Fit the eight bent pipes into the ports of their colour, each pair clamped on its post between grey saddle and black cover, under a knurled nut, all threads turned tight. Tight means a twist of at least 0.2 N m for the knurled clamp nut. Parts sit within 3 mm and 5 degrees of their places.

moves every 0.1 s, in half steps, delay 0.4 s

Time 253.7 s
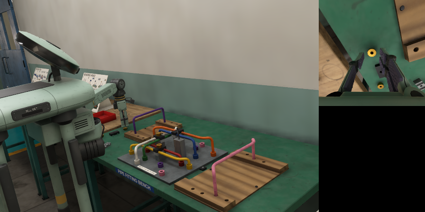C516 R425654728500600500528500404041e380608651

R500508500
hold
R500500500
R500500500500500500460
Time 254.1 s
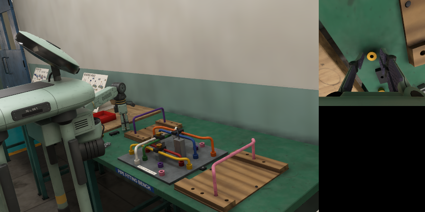C516 R425660728500600500528500404041e379610651

R500500500
hold
hold
hold
hold
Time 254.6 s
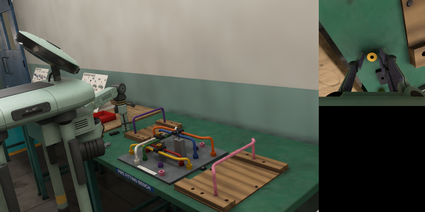C516 R425660728500600500528500404041e379611651

hold
hold
hold
hold
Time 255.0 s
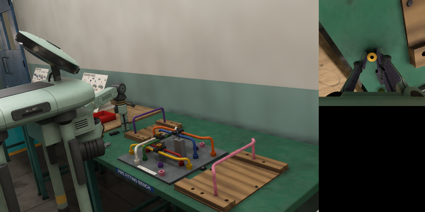C516 R425660728500600500528500404024e379611651

R500486500
R500468500
R504440496500498500500
R507418491500496500500
R515402481500492502500
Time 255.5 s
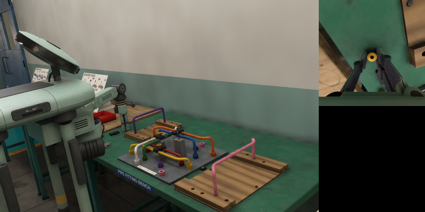C516 R425660728500600500528500404024e379611651

R522396468500488500500
R534404451500480500500
R543416437500474500500
R552432424500470500500
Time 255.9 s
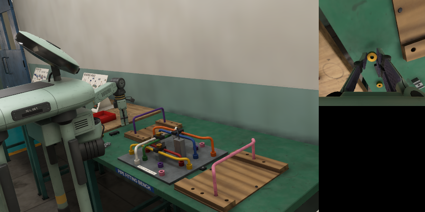C516 R426650727500600500530500404024e380605651

R558448415498466500500
R563464409498462500500
R565476409498462500500
R569484405498462498500
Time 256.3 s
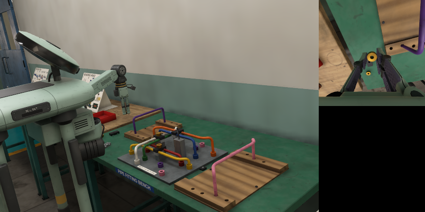C516 R432630718500600501542501409024e381595648

R569488403498460498500
R567492403498460498500
R567490405498460498500
R569490405498462500500e526486502
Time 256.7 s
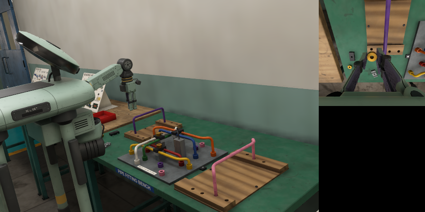C516 R445622700499600501563501423024e379589645

R569490405500462500500e533496510
R569492403500460500500e535490505
R567492405498460498500e538476497
R567490403498462498500e548486504
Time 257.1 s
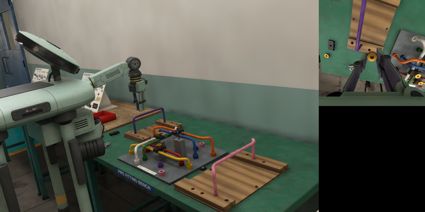C516 R459619680500600501582501443024e381583643

R569490403498460498500e555492508
R567492405500460500500e563500511
R569494403500460500500e571494507
R569498403500462500500e575500506
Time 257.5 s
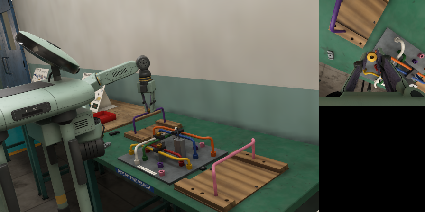C516 R473617661499600501595501468024e388580643

R567504405498460498500e581508508
R564514411498462498500e579514506
R556524420498466498500e568506499
R540536441500476500500e550516502
